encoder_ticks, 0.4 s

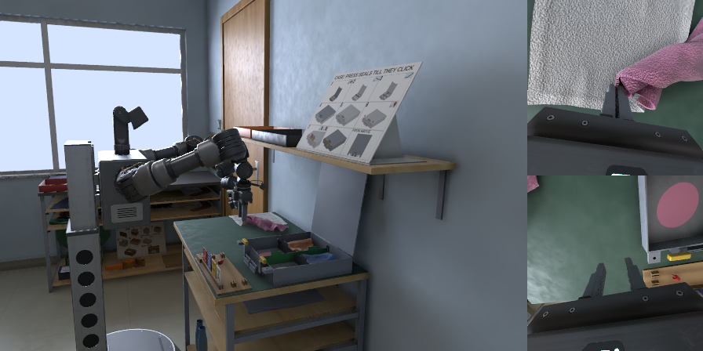R joints 118 29 -114 107 -69 21 -11, 511 -202 923, 0 7 -100, -2 -100 -7, 35. L joints 104 15 -123 87 -51 -3 -22, 645 132 806, 34 -8 -94, -10 -99 5, 3. Torso joints 616. Base. Camera -53 -1699 1381, 40 90 -17, 91 -40 1
3394,2380,752,3271,1258,2292,1921,35,3229,2221,652,3043,1468,2016,1799,3,616,0,0,2048

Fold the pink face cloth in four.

3394,2380,752,3272,1258,2292,1922,36,3248,2226,660,3072,1456,2002,1816,6,616,0,0,2048
